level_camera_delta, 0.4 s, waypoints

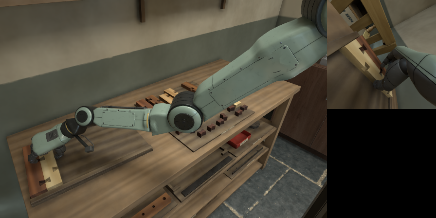R -449 601 557, -43 87 24, -80 -25 -54, 34, tips 19 19 149, 20 93 150, 8 52 89, -14 48 80. Base. Camera 649, 0 56 83, 100 0 0

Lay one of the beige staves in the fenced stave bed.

R501473501507500490499t500501500i500501500m500500500r500500500 B501500500
